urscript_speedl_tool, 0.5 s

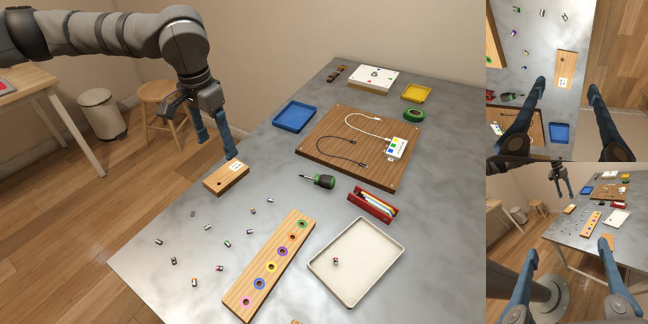R -138 262 -99, 5 48 88, 100 3 -7, 124. L -85 398 471, 11 99 2, -72 7 69, 90. Camera 1319, -4 70 71, 100 5 0

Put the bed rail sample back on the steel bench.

speedl(in_tool([0.000, 0.000, 0.000, 0.00, 0.00, 0.00]), a=5) # right
rq_move(0) # right
speedl(in_tool([0.050, 0.016, -0.037, 0.07, -0.18, 0.01]), a=5) # left
rq_move(70) # left
